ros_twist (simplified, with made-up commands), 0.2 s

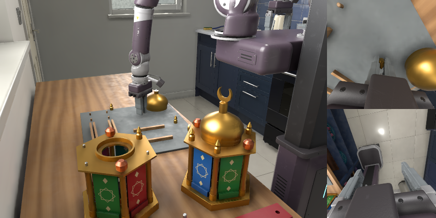R 331 -248 328, 0 0 -100, 0 -100 0, 94. L 360 388 33, 0 0 -100, 55 -83 0, 14. Base. Camera -602 691 464, 85 -36 -39, -39 -92 0

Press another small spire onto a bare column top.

right_twist: {linear: {x: 0.000, y: 0.000, z: 0.000}, angular: {x: 0.00, y: 0.00, z: 0.00}}
right_gripper: {position: 0.094}
left_twist: {linear: {x: -0.144, y: 0.021, z: 0.062}, angular: {x: 0.00, y: 0.00, z: 0.00}}
left_gripper: {position: 0.000}
cmd_vel: {linear: {x: 0.000, y: 0.000}, angular: {z: 0.00}}
